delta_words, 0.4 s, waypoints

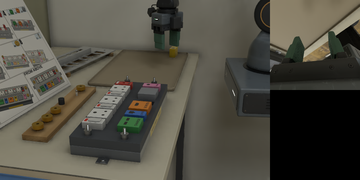R 104 284 1201, 0 100 -1, 77 1 63, 56. Base. Camera 381, 0 35 94, 100 1 0

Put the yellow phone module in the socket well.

R right 32 down 2 away 147 tipaway 1 ccw 29
